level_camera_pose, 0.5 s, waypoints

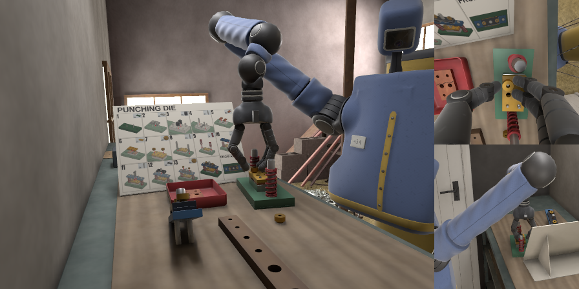R 97 187 832, 1 100 0, 100 -1 9, 22, tips 0 -23 176, 15 21 178, -15 21 178. Camera 281, 0 15 99, 100 3 0
R524547458501600500600499509022t500500500i500500500m500500500

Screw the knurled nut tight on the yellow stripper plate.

R524548458500600499597500526000t500517494i500486495m500486496
